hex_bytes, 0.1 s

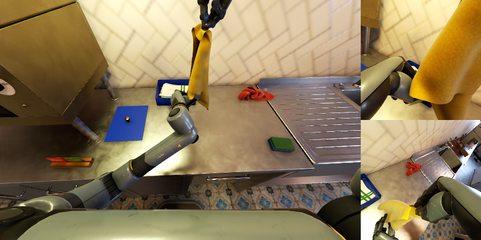R 76 100 438, -19 98 -8, 93 21 30, 0, tips 17 44 123, 24 55 126, 6 44 121, -14 43 56. L 40 390 453, 56 53 64, 70 11 -70, 0, tips 17 -37 125, 24 -50 125, 6 -48 125, -13 -42 57. Base. Head 0 52. Camera 1466, 0 78 62, 100 0 0

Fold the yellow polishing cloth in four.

800800800800800800FFF800800800800800800800800800800800800800800800800800800FFF800800800800800800800800800800800800800800800800800
